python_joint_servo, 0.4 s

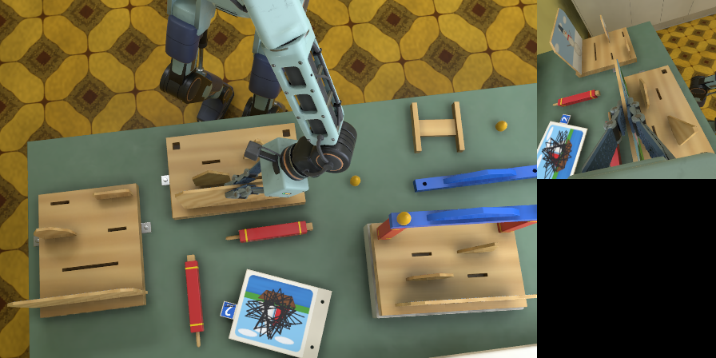R joints -38 47 16 103 -56 63 -30, 435 229 148, 33 -54 -78, -85 -53 1, 5. Torso joints 385. Camera 634 395 1194, -23 -11 -97, -42 91 0
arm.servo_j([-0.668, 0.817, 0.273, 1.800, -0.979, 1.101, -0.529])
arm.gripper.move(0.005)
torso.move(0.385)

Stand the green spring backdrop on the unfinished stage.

arm.servo_j([-0.671, 0.825, 0.269, 1.798, -0.983, 1.099, -0.523])
arm.gripper.move(0.015)
